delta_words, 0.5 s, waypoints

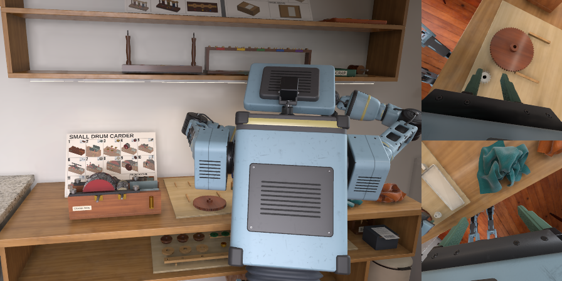R 495 375 1455, 0 100 0, 100 0 -10, 110. L 130 571 1447, -49 84 -22, -42 0 91, 41. Base. Camera 654, 1 24 97, 100 -2 0

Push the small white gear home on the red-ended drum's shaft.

R right 0 L right 5 down 17 near 10 tipnear 10 ccw 30 tipleft 12 B500500500
